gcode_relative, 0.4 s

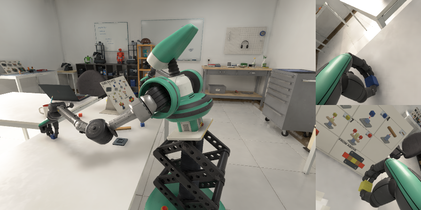R 621 -433 152, 0 0 -100, 97 24 0, 20, tips 16 28 124, 24 62 126, 7 63 125, -10 43 56, -22 42 51. L 703 405 23, -1 -1 -100, -98 -19 1, 20, tips 15 -28 124, 23 -62 125, 7 -63 125, -10 -40 63, -21 -39 56. Base. Camera -260 818 497, 47 -82 -32, -87 -50 0

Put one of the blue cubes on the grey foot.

T1 G91 G1 X0.0 Y0.0 Z0.0 A0.0 B0.0 C0.0 S5.1
T2 G91 G1 X-9.2 Y-4.9 Z14.2 A0.0 B0.0 C0.0 S5.2
T2 M100 (middle) -0.9 -0.1 -0.9
T2 M100 (ring) 0.1 0.2 -2.9
T2 M100 (little) -0.6 -0.1 -1.5
